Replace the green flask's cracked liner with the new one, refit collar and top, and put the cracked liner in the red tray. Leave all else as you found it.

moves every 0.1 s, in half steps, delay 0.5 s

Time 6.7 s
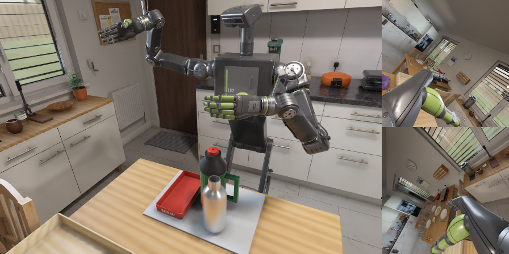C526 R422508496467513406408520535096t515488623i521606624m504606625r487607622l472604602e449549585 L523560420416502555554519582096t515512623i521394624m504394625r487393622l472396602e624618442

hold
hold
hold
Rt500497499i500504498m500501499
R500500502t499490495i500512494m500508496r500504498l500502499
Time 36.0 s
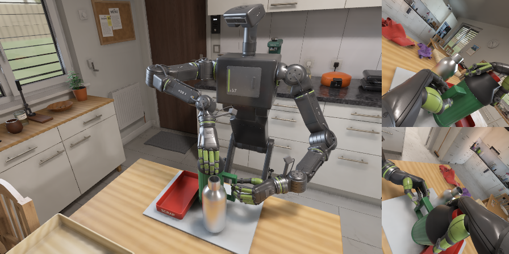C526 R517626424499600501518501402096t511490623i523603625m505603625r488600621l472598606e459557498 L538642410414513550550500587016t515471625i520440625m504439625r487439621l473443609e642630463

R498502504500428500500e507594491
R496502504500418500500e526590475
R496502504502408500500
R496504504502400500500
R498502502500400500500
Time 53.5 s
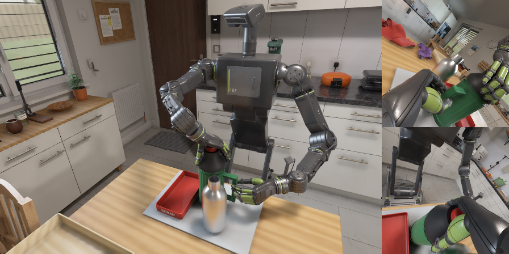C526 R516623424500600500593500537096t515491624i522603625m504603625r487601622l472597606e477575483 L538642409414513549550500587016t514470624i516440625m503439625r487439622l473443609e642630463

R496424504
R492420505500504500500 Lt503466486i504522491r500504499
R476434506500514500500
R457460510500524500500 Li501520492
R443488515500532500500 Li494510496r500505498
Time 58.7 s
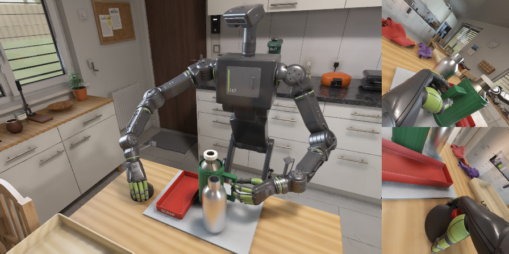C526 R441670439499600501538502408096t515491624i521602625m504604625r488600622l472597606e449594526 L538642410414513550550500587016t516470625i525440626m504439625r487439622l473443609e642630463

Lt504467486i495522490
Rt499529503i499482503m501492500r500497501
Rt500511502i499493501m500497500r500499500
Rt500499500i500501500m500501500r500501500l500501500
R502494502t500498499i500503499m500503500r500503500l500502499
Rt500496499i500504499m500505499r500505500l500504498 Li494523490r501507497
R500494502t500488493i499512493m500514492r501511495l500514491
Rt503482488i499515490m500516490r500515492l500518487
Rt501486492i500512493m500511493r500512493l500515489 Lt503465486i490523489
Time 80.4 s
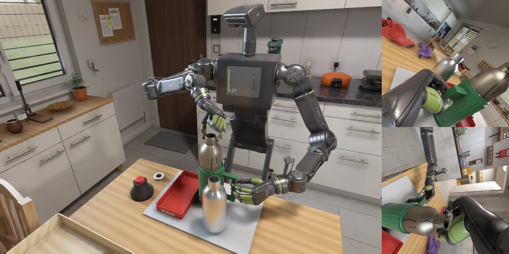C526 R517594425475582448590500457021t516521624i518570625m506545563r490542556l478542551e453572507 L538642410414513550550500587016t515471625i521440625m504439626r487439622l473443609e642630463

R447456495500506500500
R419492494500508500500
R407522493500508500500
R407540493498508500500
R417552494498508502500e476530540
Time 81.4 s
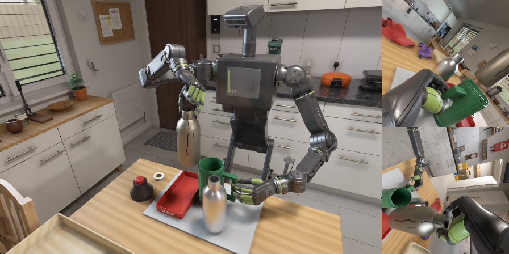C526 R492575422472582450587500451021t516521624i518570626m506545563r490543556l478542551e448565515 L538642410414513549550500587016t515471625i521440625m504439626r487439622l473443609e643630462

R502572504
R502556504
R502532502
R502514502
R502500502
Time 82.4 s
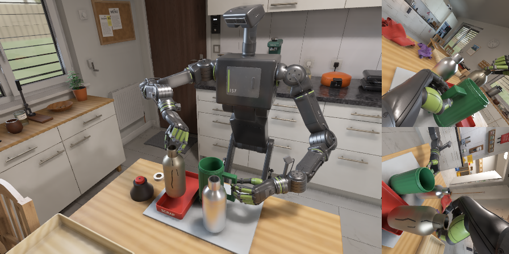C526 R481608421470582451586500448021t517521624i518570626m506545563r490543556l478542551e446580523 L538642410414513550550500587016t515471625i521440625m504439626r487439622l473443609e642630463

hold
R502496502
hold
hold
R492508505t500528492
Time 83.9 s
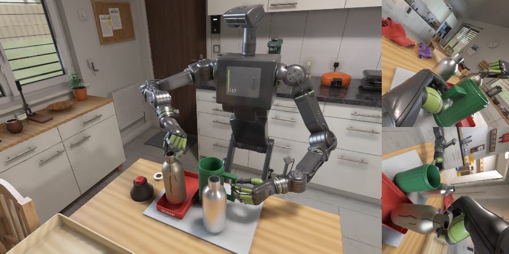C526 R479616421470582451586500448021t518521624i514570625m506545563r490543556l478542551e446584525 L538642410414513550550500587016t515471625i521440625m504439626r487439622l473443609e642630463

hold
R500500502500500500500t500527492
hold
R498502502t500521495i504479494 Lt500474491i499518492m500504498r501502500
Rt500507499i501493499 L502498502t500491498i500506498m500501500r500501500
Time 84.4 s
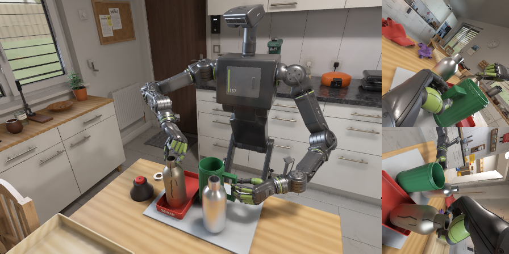C526 R479620421470582451585500448021t516521624i514570625m506545563r490543556l478542551e446586526 L538642410414513549550500587016t515471625i521440625m504439625r487439622l473443609e642630463

R500500502t501499500i500501500 Lt500501500i500499500m500499500r500499500l500499500
R500500504t501497500i500503500 L504498500t500503500i500497500m500497500r500497500l500496500
R500498504t501495500i500504500 Lt500505500i500495500m500495500r500496499l500494500
Rt500485500i500515500m500499505r500498503l500498504 Lt500514499i500483499m500486499r500484500l498481500
Rt499488500i500515500m500499506r500497504l500499503 Lt500514500i500482500m500486500l500481500
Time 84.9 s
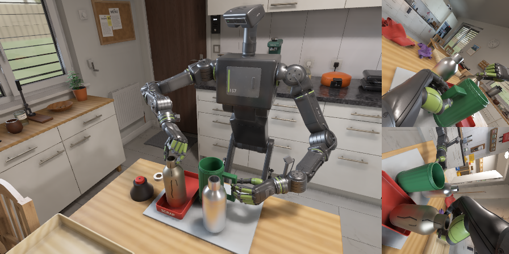C526 R479620421470581450585500448021t515521624i515570625m506545563r490543556l478542551e446586526 L538642410414513550550500587016t515471625i521440625m504439625r487439622l473443609e642630463

Rt499492500i501511500m500500506r500498506l501498506 Lt500509500i500487500m500488500r500487500l500485500
Ri501502500m500500506 Ll501492500
Rm500500505r500500503l500500503 Lt500499500
Rm500499504r500500502l500500502
Rt500501500i500499500r500500502l500500502 L502498502
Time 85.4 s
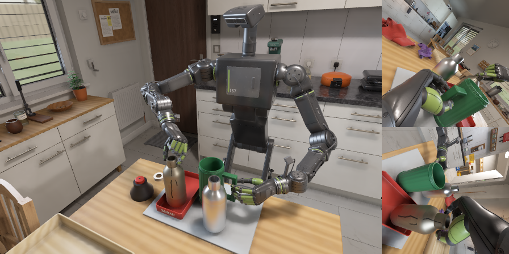C526 R479620422470582451585500448036t516511625i514581626m506544565r490542558l478541552e446586526 L538642409414513550550500587037t515481625i521429625m503429625r487429622l471431610e643630463

Rm500500501r500500502
Rr500500502
Rl501500501
hold
hold
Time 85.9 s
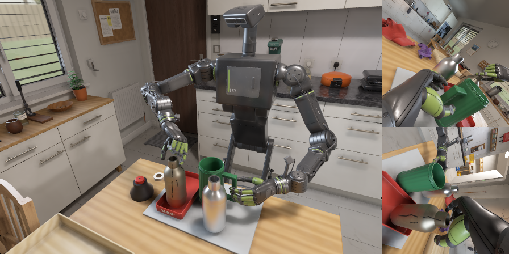C526 R479620422470582451585500448043t515507624i515586626m506544574r490540565l478539559e446586526 L538642409414513550550500587050t515486625i521420625m503421625r487420622l472418610e643630463

R509480513t500496500i500504500
R518460520t500501500i500499500
R536452515498498500500t500501500i500499500
R554456501498496500500t500502500
R568470477500492500500
R574484457500490502500e528494431
R579490448498490502500e535496426
R580490450496492500500e540500430
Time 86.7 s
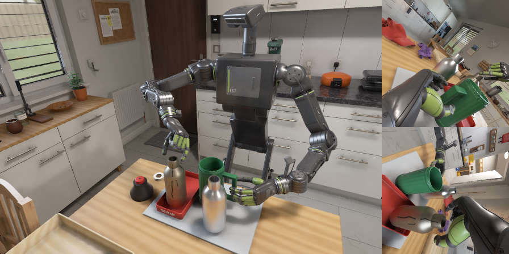C526 R483614424470581450586500448043t515507624i515587626m506544574r490540566l479539559e445583526 L538642410414513550550500587050t515486625i521420625m503421625r487420622l472418610e643630463

R578490452496492500500e544500432
R578492454496490500500e546498435
R572494455498490500500
R558500456498492500500
R531512467
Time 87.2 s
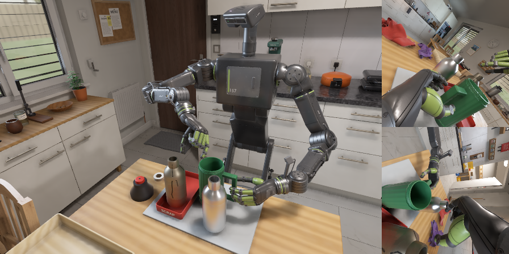C526 R504609413473580447589500455042t515507624i515586626m506544574r490540566l479539560e453582509 L538642409414513550550500587050t515486625i521420625m503421625r487420622l472418610e642630463

R508518477498498500500
R499512490
hold
hold
hold
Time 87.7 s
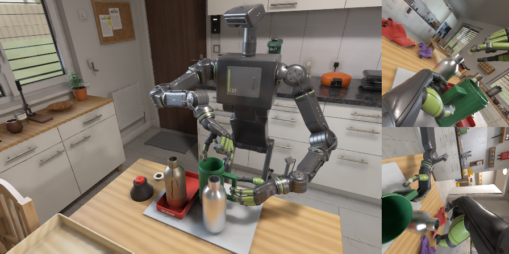C526 R520609400477580444592500462042t515507624i515586626m506544574r490540566l479539560e465582495 L539642409414513550550500587050t515486625i521420625m503421625r487420622l472418610e643630463

R498498502
hold
R496506496
R491520487
R488530481t500504500i500496500
R490530481
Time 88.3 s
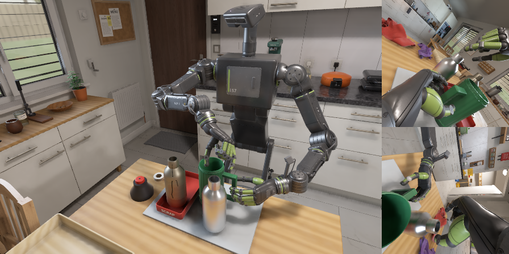C526 R520611399477579443593500462042t515507624i515586626m506544574r490540566l479539560e466583494 L539642409414513550550500587050t515486625i521420625m503421625r487420622l472418610e643630463

R492526483t500504500i500496500
R493522485t500501500i500499500
R493516491t500507500i500492500m500500499r500500499l500500499
Rt500502500i500498500m500500501r500500501l500499500
Rt500509499i500491499m500500499r500500499l500500499
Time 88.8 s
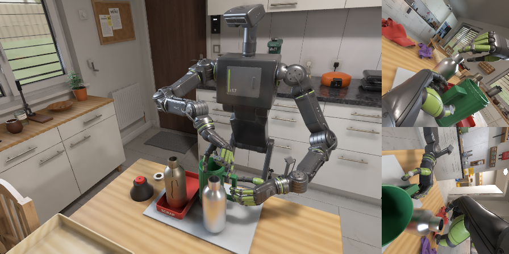C526 R518617394477579444593500462038t515510624i515583626m506544574r490540566l479539560e468585493 L539642409414513550550500587050t515486625i521420625m503421625r487420622l472418610e643630463

Rt500503500i500495500m500500501r500500501l500500501
Rt500504500
Rt500503500i500496500
Rt500504500i500495500
Rt500501500i500495500
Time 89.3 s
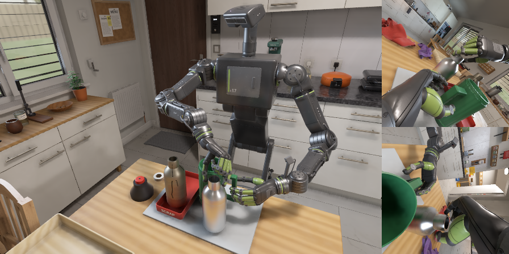C526 R517621392477579443593500462030t515515624i515578625m506544574r490540566l479539559e470587492 L539642409414513550550500587050t515486625i521420625m503421625r487420622l472418610e643630463

Rt500505499i500495499l500500499
Rt501516497i502485496m500500497r500500497l500500498
Rt502527493i503476492l501500497
Rt503529492i504474491m500500497r500500497
Rt503530492i504473491m500500497r500500497l501501497
Rm500500497r500500497
Rm500500497l500500498
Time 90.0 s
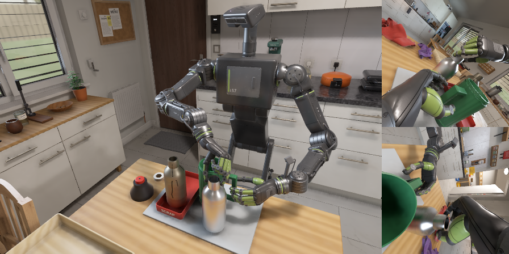C526 R517621392477579443593500462023t515519624i515570625m506544574r490540566l478539560e470587492 L539642409414513550550500587050t515486625i521420625m503421625r487420622l472418610e643630463

Rm500500497r500500497l500500498
hold
Rm500500497r500501497l500501498
R498500502
Rm500500497r500501498l500501498
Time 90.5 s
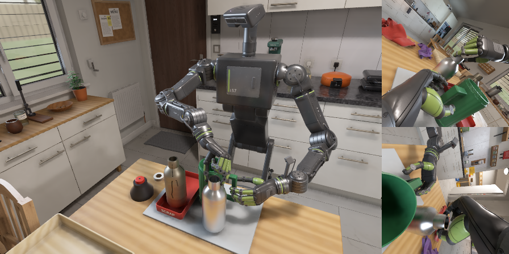C526 R517621392477579443593500462021t515521624i517570625m506544569r490540561l479540555e470587492 L539642409414513550550500587050t515486625i521420625m503421625r487420622l472418610e643630463

R498500504
hold
Rt504529491m500501499r500501499l500501499
hold
R500486502
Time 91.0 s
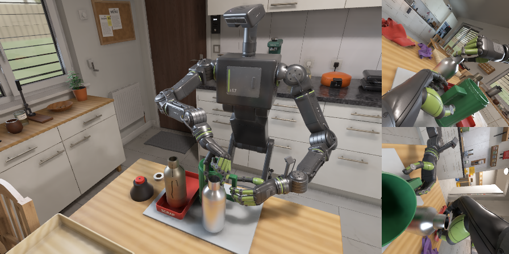C526 R517621392477579443593500462021t515521624i517570625m506544565r490541558l478541552e470587492 L539642409414513550550500587050t515486625i521420625m503421625r487420622l472418610e643630463

R500458502t505529491r499501499
R500426502
R500408504
R500404504
R500404504
R498406504t501528491e503444488
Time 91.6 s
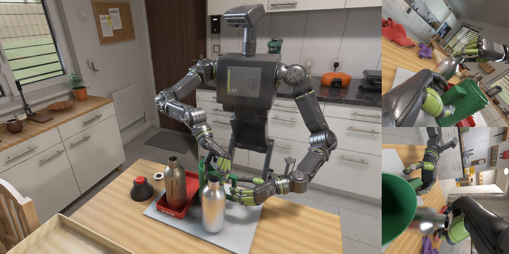C526 R517620392477579444593500462021t516521624i517570625m506545563r490542556l478542551e469585492 L539642409414513550550500587050t515486625i521420625m503421625r487420622l472418610e643630463

R498406504 L500498502
R499406506
R501406508500500500500
R500414524
R501426552500502500500
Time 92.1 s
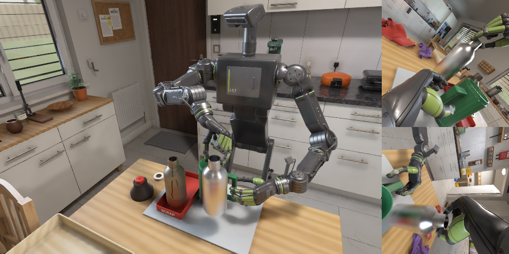C526 R517596392477579443593500462021t517521624i517570625m506545563r489543556l478542551e469572489 L539642409414513550550500587050t515486625i521420625m503421625r487420622l472418610e643630463

R498448581498504500500
R497474601498506500500e448488549
R498494607500506500500
R500500604500506500500
R500510582500504500500
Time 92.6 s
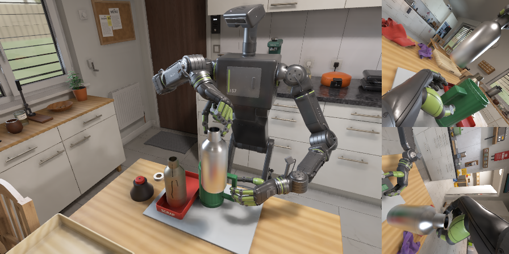C526 R517572395477579444593500462021t517522624i517570626m506545563r489543556l478542551e468560489 L539642409414513550550500587050t515486625i521420625m503421625r487420622l472418610e643630463

R500526546500502500500
R502526520
R501512506
hold
hold
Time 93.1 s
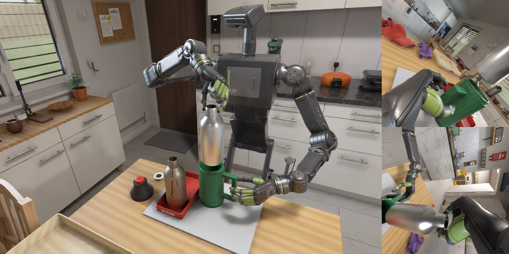C526 R517567421474578443591500458021t517522624i517570626m506545563r489543556l478542551e455560503 L539642410414513550550500587050t515486625i521420625m503421625r487420622l472418610e643630463

hold
hold
R500514502
R500532498
R500540500
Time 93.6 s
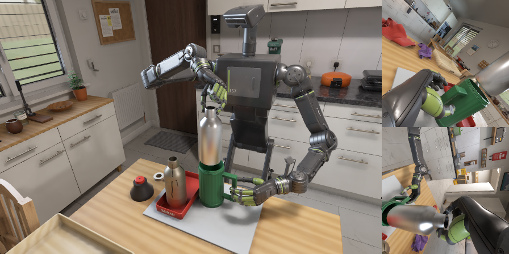C526 R517572425473578444590500457021t517522624i517570626m506545563r489543556l478542551e454562505 L539642409414513550550500587050t515486625i521420625m503421625r487420622l472418610e643630463

R498538502
R498540504
R500542504
R500552502
R500562502
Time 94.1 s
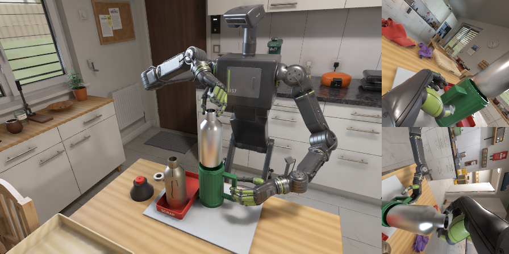C526 R517577424473578444590500457021t517522624i517570626m506545563r489543556l478542551e454565505 L539642409414513550550500587050t515486625i521420625m503421625r487420622l472418610e643630463

R500568502
R500566502
R500564502e499532512
R500562502e499528512
R500552502
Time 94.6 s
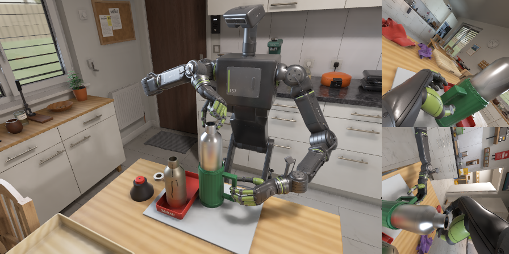C526 R517590424473578444590500457021t517522624i517570626m506545563r489543556l478542551e453574507 L539642409414513550550500587050t515486625i521420625m503421625r487420622l472418610e643630463

R500538502
R500528502
R500526504
R500524504
R500522502
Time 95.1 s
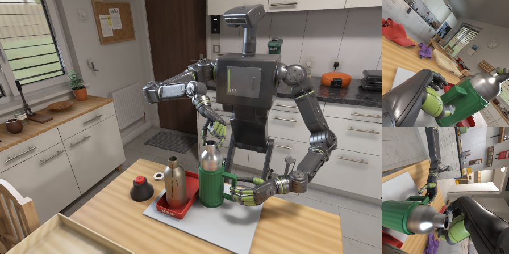C526 R517609424474579444590500457021t517522624i517570626m506545563r489543556l478542551e453583511 L539642409414513550550500587050t515486625i521420625m503421625r487420622l472418610e643630463

R500514502
hold
hold
hold
Rt502521495i502478494
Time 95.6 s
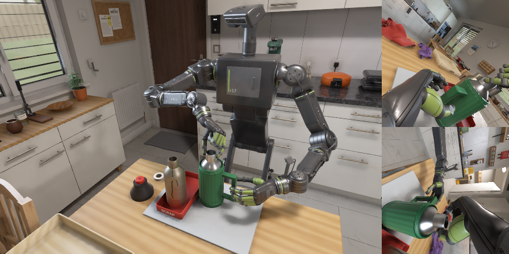C526 R517618424474578444590500457021t517522624i517570626m506545563r489543556l478542551e453588512 L539642409414513550550500587050t515486625i521420625m503421625r487420622l472418610e643630463

R500502504t501507499i501492499
Rt500499500i500501500
R500500504t500497500i500503500
Rt500496500i500505500
Rt500486500i500516500m500499505r500500503l501498503
Ri499514500m500498507r500499504l500499503
Rt500491500i499509500m500498508r500498507l500499504
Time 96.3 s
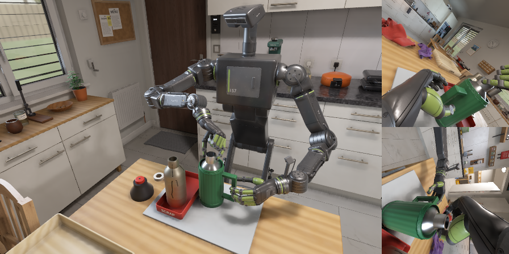C526 R517618424474578443590500457022t515521624i516571626m506545563r489543556l478542551e453588512 L539642409414513550550500587050t515486625i521420625m503421625r487420622l472418610e643630463

Rt500498500m500500506r500499504l500499502
Rm500501504r500500504l501498504
R503486510t500497500i500504500m500501503r500500502
R508468525r500500502l501499504
R500462540500502500500t500496500i500505500r500500502l500500502
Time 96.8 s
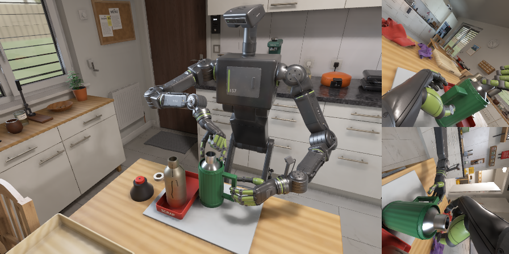C526 R517619425474578444590500457042t515507624i516586626m506543568r490542559l478541553e453588512 L539642409414513550550500587050t515486625i521420625m503421625r487420622l472418610e643630463

R479470554502504500500t500497500r500500502
R454490563502508500500l500500501
R432508563502510498500r500499501
R419524560504510498500
R419532558504510498500
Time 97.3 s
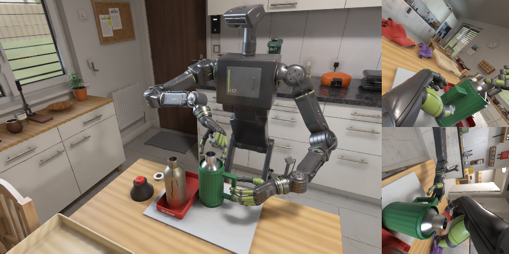C526 R518614428474578444590500457047t515504624i515590626m506544574r490541564l479539559e452586514 L539642409414513550550500587050t515486625i521420625m503421625r487420622l472418610e643630463

R423538556502510500500
R429546553502508500500
R432556549504508500500
R436564546504508500500
R440568544502508498500
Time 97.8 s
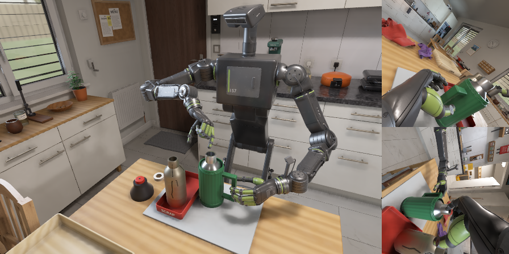C526 R501616444470580448587500450051t515502624i515592626m506544574r490540566l478539560e443584538 L539642410414513550550500587050t515486625i521420625m503421625r487420622l472418610e643630463

R444572541502508498500
R446574541502506500500
R444576541502506500500
R445574537502508500500
R449572535502508500500
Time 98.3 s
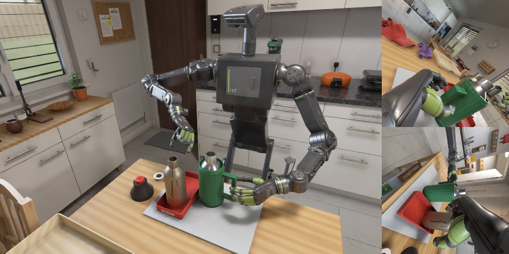C526 R482631458467582452582500443051t515502624i515592626m506544574r490540566l478539560e442581561 L538642410414513550550500587050t515486625i521420625m503421625r487420622l472418610e643630463

R458562522
R470548505
R485528493
R495510494
hold
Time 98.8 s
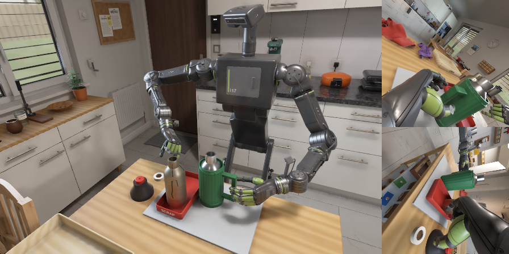C526 R466652469465583456578500437051t515502624i515592626m506544574r490540566l478539560e444581570 L538642410414513550550500587050t515486625i521420625m503421625r487420622l472418610e642630463

hold
R502496502500502500500
hold
R498506496
R491522489
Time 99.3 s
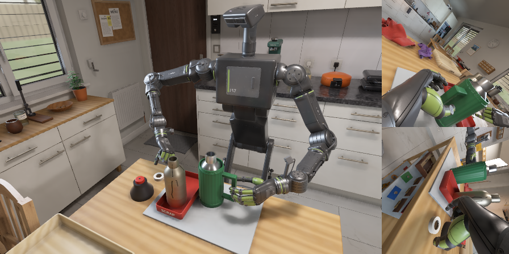C526 R460662470464583457577500437051t515502624i515592626m506544574r490540566l478539560e444583568 L538642409414513550550500587050t515486625i521420625m503421625r487420622l472418610e642630463

R488530483t500505500i500498500e497510468
R488530483e497508466
R489526485i500498500e497508472
R491524487t500503500i500498500e500512474
R493516491i500498500
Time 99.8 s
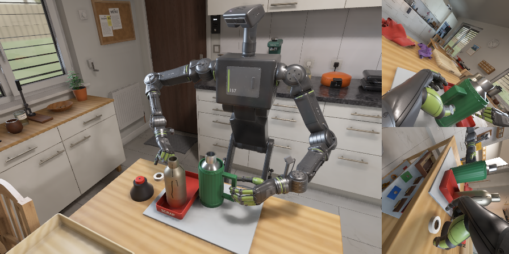C526 R459663469464583457577500436051t515502624i515592626m506544574r490540566l478539560e444584566 L538642410414513550550500587050t515486625i521420625m503421625r487420622l472418610e642630463

Ri500497500
hold
Ri500498500
Rt500504500i500497500
hold
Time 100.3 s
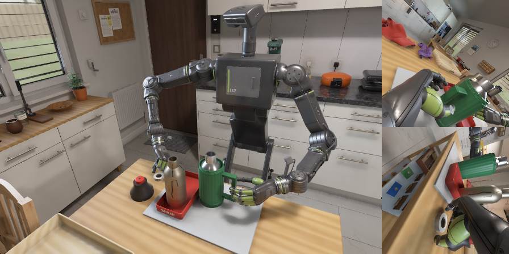C526 R456671465464583457577500436044t515507624i515589626m506544574r490540566l478539560e443586559 L538642410414513550550500587050t515486625i521420625m503421625r487420622l472418610e642630463

Rt500504500
Rt500504500i500497500
hold
Rt500503500i500497500
Rt500503500i500497500
Rt500503500i500496500
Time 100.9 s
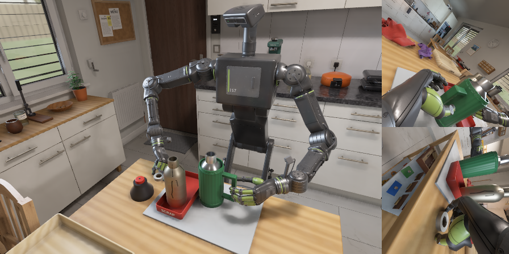C526 R455672464464583457577500436037t515512624i515585626m506544574r490540566l478539560e443586559 L538642410414513550550500587050t515486625i521420625m503421625r487420622l472418610e642630463

Rt500503500i500496500
Rt500504500i500495500
Ri500494500
Rt501504499i501495499
Rt501512498i501487498m500500497r500500497l501501498
Rt502521496i503480496
Rt501522496i502479496m500500497l501501497
Rt502523495i503478495m500500497r500500497l501500497
Rm500500497
Rm500500497r500500497l500500498
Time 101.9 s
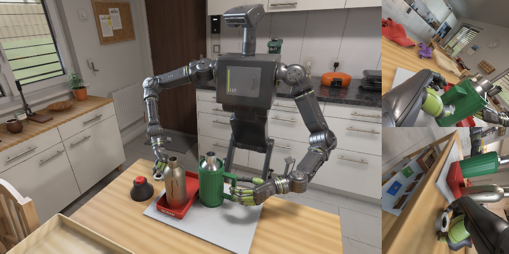C526 R455672464464583457577500436030t515516624i515578626m506544574r490540566l478539560e443586559 L538642410414513550550500587050t515486625i521420625m503421625r487420622l472418610e642630463

Rm500500497r500500497l500500498
hold
Rm500500497r500501497l500501498
R506500499
Rm500500497r500501498l500501498
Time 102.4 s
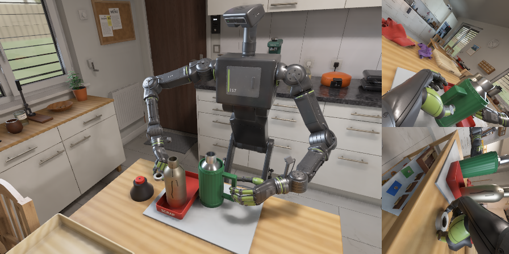C526 R455672464464583457577500436027t515518624i516577625m506544568r490540560l479540555e443586559 L538642410414513550550500587050t515486625i521420625m503421625r487420622l472418610e642630463

hold
hold
R502474502m500501499r500501499l500501499
R502446502
R502424500
R504416500r500502499
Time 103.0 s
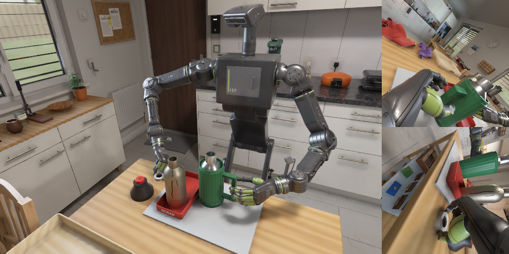C526 R456672464464583457577500436027t515518624i516577625m506544564r490541557l478541552e443586559 L538642410414513550550500587050t515486625i521420625m503421625r487420622l472418610e642630463

R506412497
R512412495500498500500
R521416490
R531420483500496500500
R544422474500494500500
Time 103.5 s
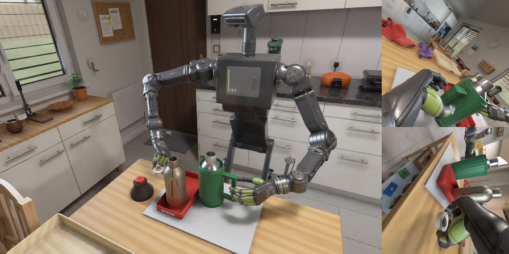C526 R456658464464583457577500436028t515518624i516577625m506545563r490542556l478542551e442580564 L538642410414513550550500587050t515486625i521420625m503421625r487420622l472418610e642630463

R557428466500494500500
R568436457500492500500
R576448453500492500500e492500434
R580452450498492500500e495502426
R580456452498490500500
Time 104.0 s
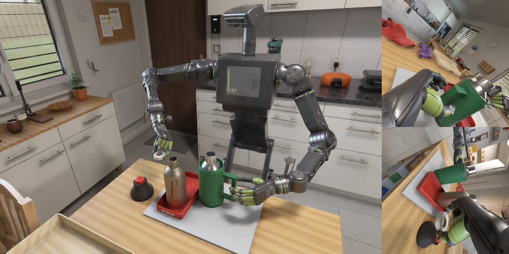C526 R462635460465583456579500438028t515518624i516577625m506545563r490543556l478542551e442575565 L538642410414513550550500587050t515486625i521420625m503421625r487420622l472418610e642630463

R580456452500490500500
R582456452500490500500
R582458452498490500500
R580458452498492500500
R580456452498492500500
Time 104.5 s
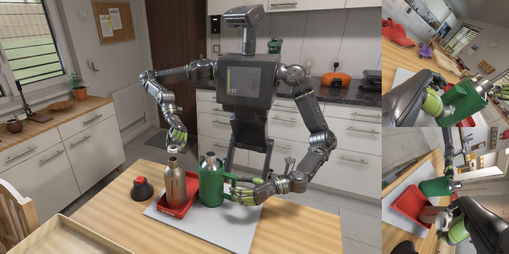C526 R483621447469583453583500445028t515518624i516577625m506545563r490543556l478542551e440576547 L538642409414513550550500587050t515486625i521420625m503421625r487420622l472418610e642630463

R578458452498490500500e532480413
R568474459500490500500
R555492469500494500500t503522495
R533514483498496500500
R512528495
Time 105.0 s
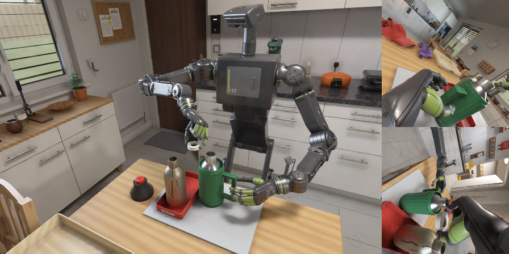C526 R505610433473582450588500452028t515518624i516577625m506545563r490543556l478542551e446576522 L538642409414513550550500587050t515486625i521420625m503421625r487420622l472418610e643630463

R500520502
R500506504
hold
R500498502
hold
